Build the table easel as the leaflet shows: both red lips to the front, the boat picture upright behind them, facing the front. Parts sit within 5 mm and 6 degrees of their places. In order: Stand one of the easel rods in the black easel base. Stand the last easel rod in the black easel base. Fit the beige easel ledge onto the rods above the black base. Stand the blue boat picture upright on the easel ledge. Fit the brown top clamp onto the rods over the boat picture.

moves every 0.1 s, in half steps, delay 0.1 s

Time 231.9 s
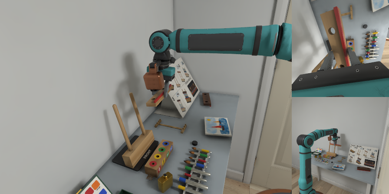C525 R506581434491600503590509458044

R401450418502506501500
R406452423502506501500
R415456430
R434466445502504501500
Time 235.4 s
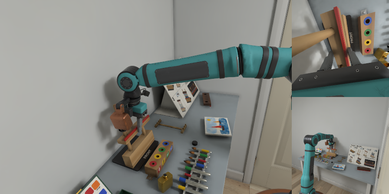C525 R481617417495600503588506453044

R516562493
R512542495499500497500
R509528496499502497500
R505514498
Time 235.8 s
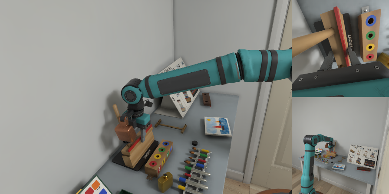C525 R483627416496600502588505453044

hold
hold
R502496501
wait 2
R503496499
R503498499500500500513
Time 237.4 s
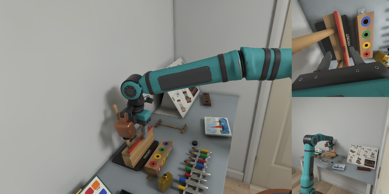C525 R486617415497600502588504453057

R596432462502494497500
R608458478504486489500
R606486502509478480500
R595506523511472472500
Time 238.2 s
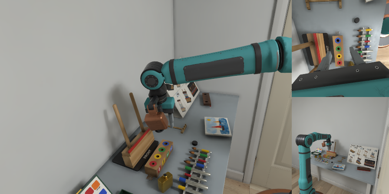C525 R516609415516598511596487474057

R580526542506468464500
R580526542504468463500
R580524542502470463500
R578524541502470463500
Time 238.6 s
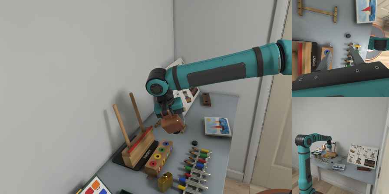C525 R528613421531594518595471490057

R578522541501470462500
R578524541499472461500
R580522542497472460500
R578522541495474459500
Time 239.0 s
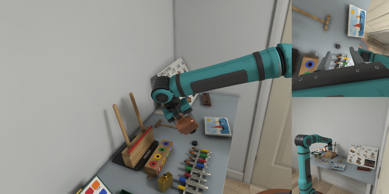C525 R541618427547585525587451506057

R579522539493474459500
R578524541493476459500
R573532538494478462500
R557550529494482469500
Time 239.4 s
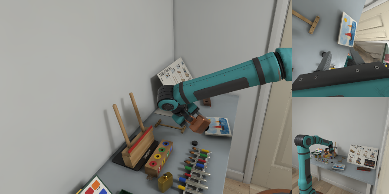C525 R557622435563572531569431522057

R539562520496488477500
R521560512
R509544505
hold
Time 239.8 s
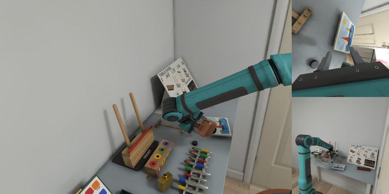C525 R563632438569564534558423528057

R501508498
hold
hold
hold
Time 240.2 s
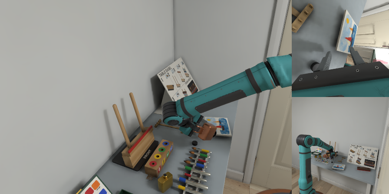C525 R563634438569564534558423528057

hold
hold
R501498498
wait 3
R500498500500500500466
hold
hold
R503498499
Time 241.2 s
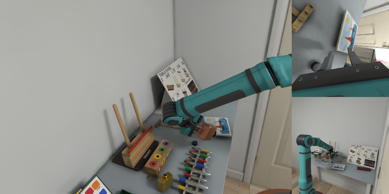C525 R563634438569564534558423528034

R503500499
R506514501
R510530503
R517536507
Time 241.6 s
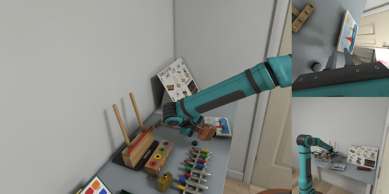C525 R563636438569564534558423528023

R522530510
R524518511
R525510509
R517502507
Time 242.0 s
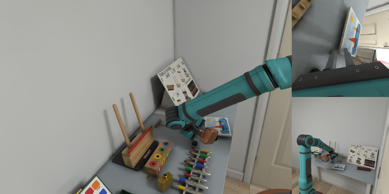C525 R566641440569564533557423528023

hold
R503492502503498495500
R502482501506498490500
R503476499510500483500
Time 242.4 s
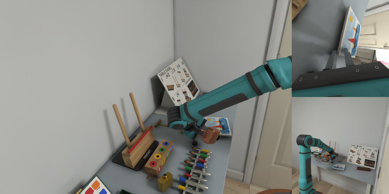C525 R568640441570562535555421528023

R503470499511500481500
R503474499510500483500
R503480499508500486500
R503488499
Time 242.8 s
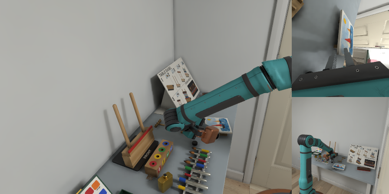C525 R568636441576552538547415523023

hold
hold
hold
R500498500500500500476
hold
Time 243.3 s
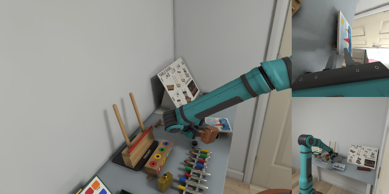C525 R568635441577551538545414522023

hold
hold
R503498499
R510480503
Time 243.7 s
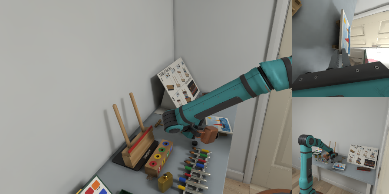C525 R568635441578550538545413522011

R518458508
R527436513
R533426514
R532418513
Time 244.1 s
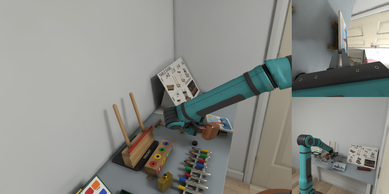C525 R571628442578550538545413522008

R525410512
R495412497505502507500
R456420476515506515500
R420436455525508525500
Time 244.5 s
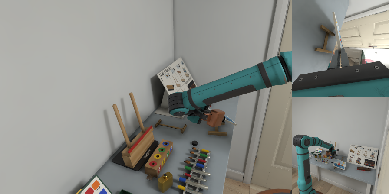C525 R573614443577552538547414521007

R400450445531510531500
R393460441532510534500
R390464439531512535500
R388464438529512534500
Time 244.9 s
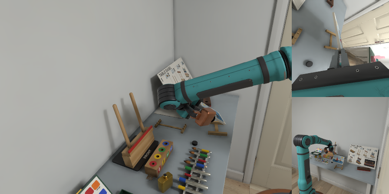C525 R556605434569557544562422503007

R385464439528512536500
R385464436527512538500
R384464438526514540500
R385462436525516541500
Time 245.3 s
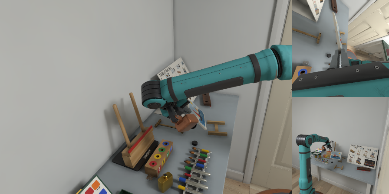C525 R536599424560563549577438486007

R384462438523516540500
R383462435521516541500
R382464437519516540500
R380464436518516542500
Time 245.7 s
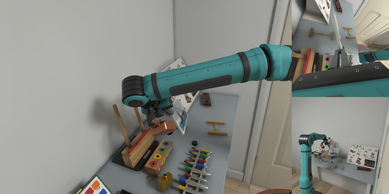C525 R518594415551568552586457473007

R380462436518518542500
R380464436515518543500
R382466441512518541500
R392484461509514530500
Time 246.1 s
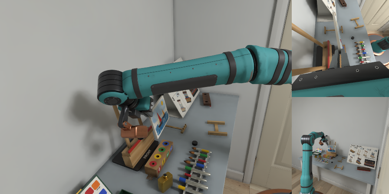C525 R497588404539574555590483460007

R403504485505510516500
R425518507500504504500
R448522515498502499500
R473512512
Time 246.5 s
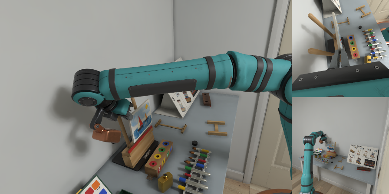C525 R479587399533577555588496453007

hold
hold
R503498502
hold
hold
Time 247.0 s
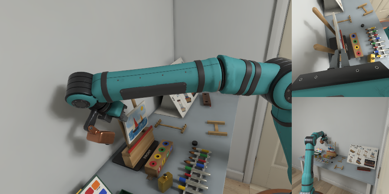C525 R475589401534577555588495453007

R498510503499500497500
R494524506496500495500
R493534508497500494500
R497532505496500495500
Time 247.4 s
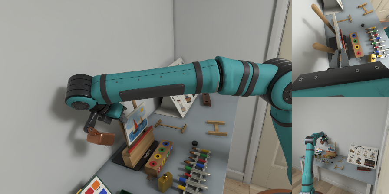C525 R474593402535577553588492453007

R501524503497500496500
R503518502
R503512502
hold
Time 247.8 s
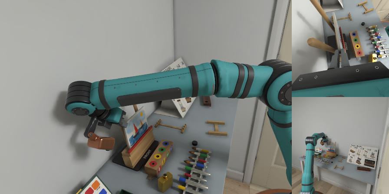C525 R474597402537577552588490453007

hold
hold
R502498501
hold
hold
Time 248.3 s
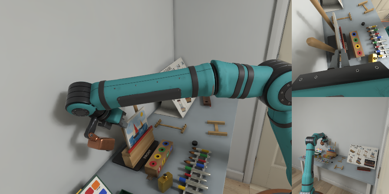C525 R474597402537577552588490453007

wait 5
R502496501500500500513
hold
hold
R504498500
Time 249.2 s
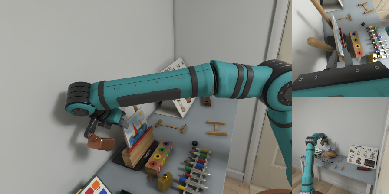C525 R474597402537577552588490453020

R504496500
R499490493
R494478485
R494460469
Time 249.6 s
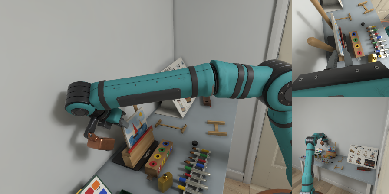C525 R473596401537577552588490453020

R503444458498500499500
R537446466494498499500
R575460489489498496500
R599484532481498497500
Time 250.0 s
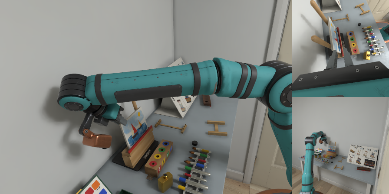C525 R477588395537578551588488454020

R602504568475496495500
R595520593472496496500
R591524600472496496500
R590522602473496499500
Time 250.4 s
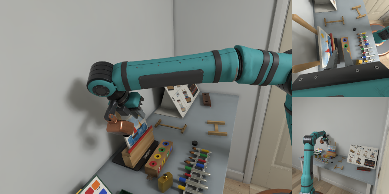C525 R494590409538584539589479459020

R591522600472494501500
R591522600473494503500
R591522600473494503500
R590522602477496505500
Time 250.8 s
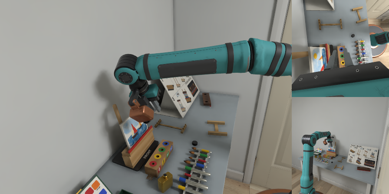C525 R510594425536590526590474466020

R589522604476496507500
R588522601479496509500
R588522601478494511500
R586522600482494513500
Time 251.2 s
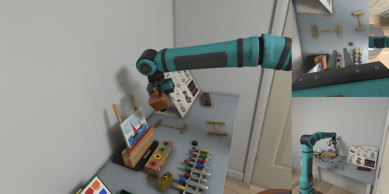C525 R525599443531594514592474472020

R587522603482496513500
R587522603483496514500
R585522602485496515500
R585522602489496517500
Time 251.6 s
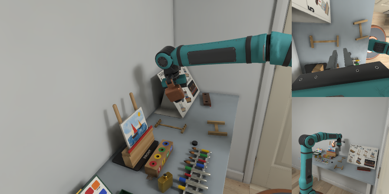C525 R540603461522597504595479477020

R585522602490496517500
R586520605492498518500
R584522604492498518500
R584522604494498519500
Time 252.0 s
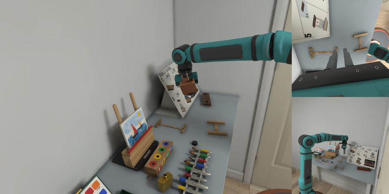C525 R555607478511599498597489480020

R584522604496498520500
R583520606498498520500
R583520606500498521500
R583520606503500520500
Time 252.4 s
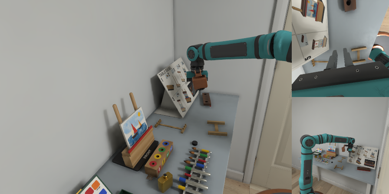C525 R569611497499600496598500481020

R586520605503500520500
R585520607505502519500
R584520608508502518500
R582520607511502517500
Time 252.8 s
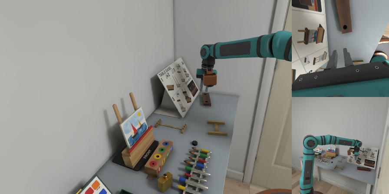C525 R582615513488599497598511481020

R582522605511502517500
R565538589508502514500
R544556570508502511500
R518560542
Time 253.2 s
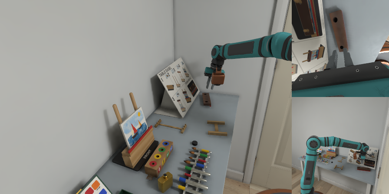C525 R596622531478597503596523481020

R501552519
R495530504
hold
hold
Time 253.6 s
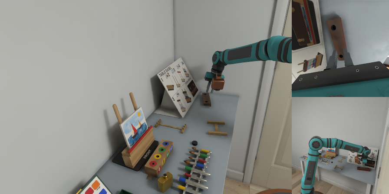C525 R596629534477597504595524481020

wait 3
R500496496
hold
hold
R500496496
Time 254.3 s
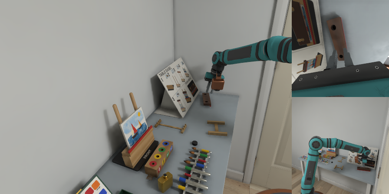C525 R596629534477597504595524481020

hold
hold
hold
R501498498500500500540
hold
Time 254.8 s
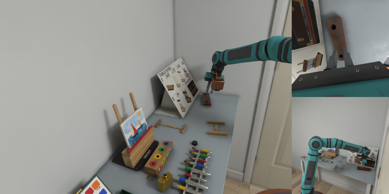C525 R596629534477597504595524481020

hold
hold
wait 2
R497506498
R492528498502502501500
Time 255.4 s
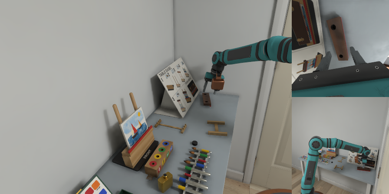C525 R596629534477597504595524481060

R488548498
R485558498
R485552498
R489542499
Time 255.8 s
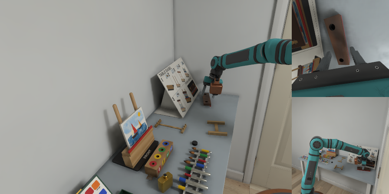C525 R593638534477597505595524480060

R494526499
R498512499
hold
hold
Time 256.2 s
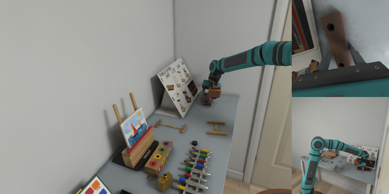C525 R593642534476597505595524480060

hold
R499496497500500500460
R499496497500500500460
R501496498500500500460
R502496497500500500490
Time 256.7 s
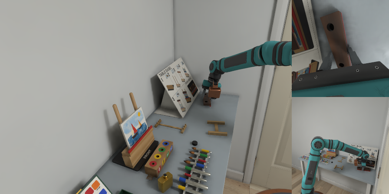C525 R592642534477597505595524480047

R502484497500500500490
R500456496500500500490
R490430485
R471416466500502500500
R449420440498502499500
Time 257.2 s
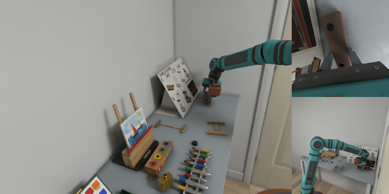C525 R592635533477597505595524480047

R431430418497502498500
R422440409495502497500
R419446403495504497500
R417448402495504497500
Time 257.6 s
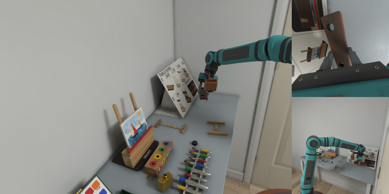C525 R580624520478598503595522478047

R418448400497504498500
R417450402497504498500
R417450402497504496500
R417450402497504496500
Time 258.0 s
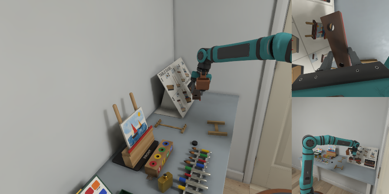C525 R565615504480598502595519475047

R417448402497506496500
R417448402497506498500
R416448403497506496500
R415450402497504496500
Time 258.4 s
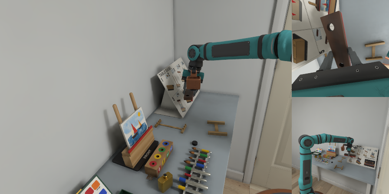C525 R551607487483599501594517471047

R416448401499506497500
R417448402499506497500
R417448402499506497500
R416450403499506497500
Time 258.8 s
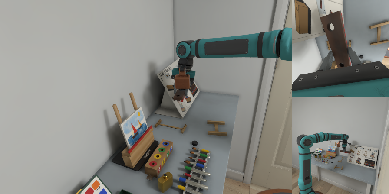C525 R536599471486599501594514468047

R416450403498506499500
R416450403500506500500
R416448403500506500500
R416448403501506498500
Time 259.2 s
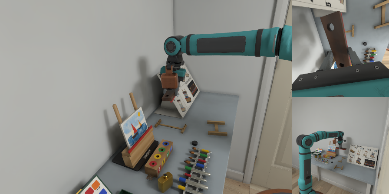C525 R521590455487599502593513464047

R416450403501508498500
R418450404501508498500
R418450404500508500500
R418448404500508500500
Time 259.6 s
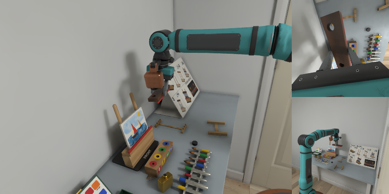C525 R506582439489599503591512460047

R415450405502508501500
R419450407503508499500
R425454413502508501500
R438460427
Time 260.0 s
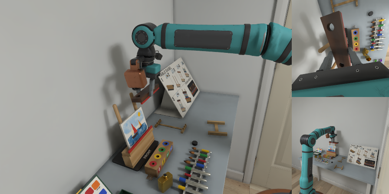C525 R493575425489599505589512456047

R454470447500504500500
R473480467500502500500
R486488483
hold
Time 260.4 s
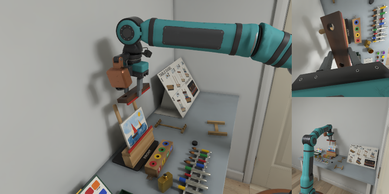C525 R483569414490599506588512454047

hold
hold
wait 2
R505498503
hold
